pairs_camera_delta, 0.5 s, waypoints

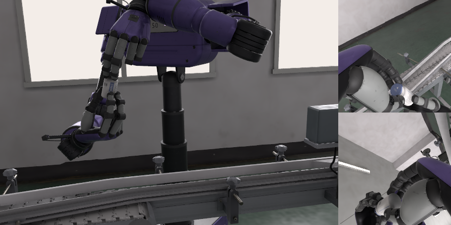R -228 -64 1276, 31 -92 -25, 72 40 -56, 37, tips 24 50 218, 43 113 219, 10 115 220, -18 75 98, -39 74 89. L -205 -148 1254, -28 93 23, 2 -23 97, 29, tips 24 -53 218, 42 -107 219, 11 -109 219, -18 -76 97, -39 -74 89. Camera 1391, -3 -98 -22

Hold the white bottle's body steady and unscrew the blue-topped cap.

R: position x=+0 y=-1 z=+0 rotation rx=-0.1 ry=+0.1 rz=+0.0 grip=-15 thumb thumb_x=+6 thumb_y=+47 thumb_z=-17 index index_x=-4 index_y=-23 index_z=-7 middle middle_x=+0 middle_y=-24 middle_z=-10 ring ring_x=+0 ring_y=+1 ring_z=+0 little little_x=+1 little_y=+0 little_z=+0 | L: position x=+1 y=-1 z=+0 rotation rx=+7.3 ry=-22.8 rz=-6.5 grip=-16 thumb thumb_x=+3 thumb_y=-16 thumb_z=-4 index index_x=-1 index_y=+6 index_z=-2 middle middle_x=+0 middle_y=+7 middle_z=-2 ring ring_x=+0 ring_y=+0 ring_z=+0 little little_x=+1 little_y=+0 little_z=+0
